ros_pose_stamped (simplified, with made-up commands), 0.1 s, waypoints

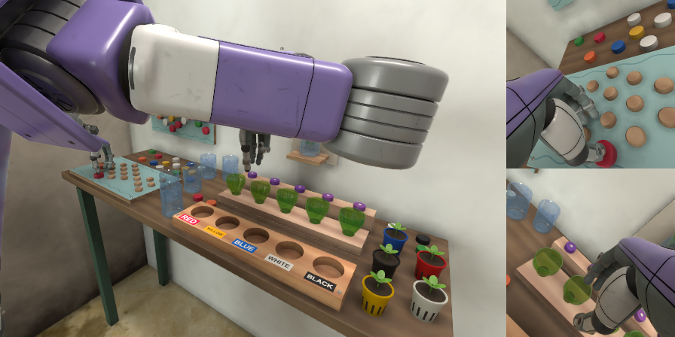R 427 -270 966, 0 0 -100, 100 -1 0, 41, tips 15 19 124, 24 75 125, 6 75 125, -10 40 66. L 483 297 842, -1 -1 -100, -97 -25 1, 34, tips 14 -22 124, 24 -71 125, 7 -70 125, -10 -40 65. Base. Camera -156 -465 1189, 89 29 -36, 32 -95 4
right_pose: {position: {x: 0.4272, y: -0.2703, z: 0.9661}, orientation: {x: 0.710, y: 0.704, z: 0.001, w: 0.001}}
right_gripper: {position: 0.0408}
right_thumb: {thumb_x: 0.0152, thumb_y: 0.0189, thumb_z: 0.1244}
right_index: {index_x: 0.0236, index_y: 0.0747, index_z: 0.1254}
right_middle: {middle_x: 0.0063, middle_y: 0.0748, middle_z: 0.1254}
right_ring: {ring_x: -0.0102, ring_y: 0.0400, ring_z: 0.0660}
left_pose: {position: {x: 0.4826, y: 0.2975, z: 0.8417}, orientation: {x: 0.792, y: -0.611, z: -0.001, w: 0.006}}
left_gripper: {position: 0.0336}
left_thumb: {thumb_x: 0.0135, thumb_y: -0.0218, thumb_z: 0.1237}
left_index: {index_x: 0.0239, index_y: -0.0706, index_z: 0.1253}
left_middle: {middle_x: 0.0065, middle_y: -0.0702, middle_z: 0.1248}
left_ring: {ring_x: -0.0102, ring_y: -0.0399, ring_z: 0.0655}
base: {forward: 0.0000, left: 0.0000, turn_left: 0.000}

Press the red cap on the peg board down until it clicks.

right_pose: {position: {x: 0.4288, y: -0.2694, z: 0.9665}, orientation: {x: 0.707, y: 0.707, z: 0.000, w: 0.000}}
right_gripper: {position: 0.0407}
right_thumb: {thumb_x: 0.0152, thumb_y: 0.0197, thumb_z: 0.1244}
right_index: {index_x: 0.0236, index_y: 0.0748, index_z: 0.1254}
right_middle: {middle_x: 0.0060, middle_y: 0.0746, middle_z: 0.1254}
right_ring: {ring_x: -0.0103, ring_y: 0.0404, ring_z: 0.0665}
left_pose: {position: {x: 0.4896, y: 0.2875, z: 0.8487}, orientation: {x: 0.793, y: -0.610, z: -0.001, w: 0.000}}
left_gripper: {position: 0.0370}
left_thumb: {thumb_x: 0.0165, thumb_y: -0.0208, thumb_z: 0.1247}
left_index: {index_x: 0.0239, index_y: -0.0726, index_z: 0.1253}
left_middle: {middle_x: 0.0065, middle_y: -0.0732, middle_z: 0.1248}
left_ring: {ring_x: -0.0102, ring_y: -0.0399, ring_z: 0.0656}
base: {forward: -0.0001, left: -0.0006, turn_left: 0.001}
